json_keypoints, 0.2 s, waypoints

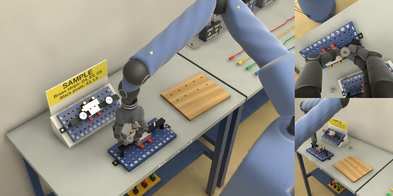R 575 196 959, -1 1 -100, 44 90 0, 21, tips 0 -22 176, 15 22 179, -15 22 178. Base. Camera -259 766 2155, 57 -44 -70, -61 -79 1
{"arm": {"points": [576.6, 195.2, 1079.0, 566.3, 177.7, 958.9, 584.6, 214.6, 959.1], "thumb": [0.0, -21.7, 176.4], "index": [15.2, 22.2, 178.6], "middle": [-15.2, 21.7, 177.8]}, "base": [0.0, 0.0, 0.000]}

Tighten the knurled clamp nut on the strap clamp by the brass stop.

{"arm": {"points": [576.9, 194.9, 1081.2, 569.6, 174.1, 961.1, 583.3, 216.4, 961.2], "thumb": [0.0, -23.7, 176.4], "index": [15.2, 24.2, 178.6], "middle": [-15.2, 24.7, 177.8]}, "base": [0.1, 0.0, 0.000]}
